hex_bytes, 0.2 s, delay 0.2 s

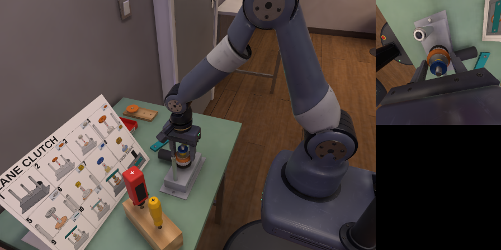R -33 630 607, 1 100 -1, -92 1 38, 58. Base. Camera 1533, -2 64 77, 100 3 0

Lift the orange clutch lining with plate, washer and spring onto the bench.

800800800800800800951800800800
